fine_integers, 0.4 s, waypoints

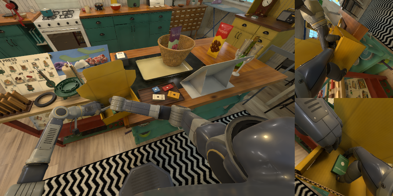R 551 74 21, 6 2 -100, 97 23 6, 65, tips 15 6 124, 23 86 126, 6 86 125, -10 42 56, -22 42 51. L 551 171 23, 42 -13 -90, -7 98 -18, 3, tips 11 -37 121, 19 -56 124, 4 -55 126, -13 -55 121, -30 -56 110. Base. Head -17 51. Camera 107 -20 638, 60 -18 -78, -29 -96 0
55116,7409,2147,19212,24366,799,6505,1520,596,12442,2338,8610,12550,634,8593,12522,-972,4221,5620,-2195,4202,5087,55061,17111,2325,-1540,26968,-2194,334,1069,-3698,12124,1909,-5599,12370,415,-5465,12629,-1306,-5549,12110,-2967,-5630,11045,0,0,0,-2931,8956

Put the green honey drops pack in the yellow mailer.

55155,7402,1932,19232,24347,832,7407,1522,57,12434,2356,9152,12604,637,9108,12554,-981,4237,5608,-2164,4204,5076,55058,17098,2389,-1539,26955,-2214,0,1130,-5799,11223,2036,-4374,11838,471,-4489,12136,-1206,-5448,12110,-2917,-5451,10995,-3,19,1,-2928,8955
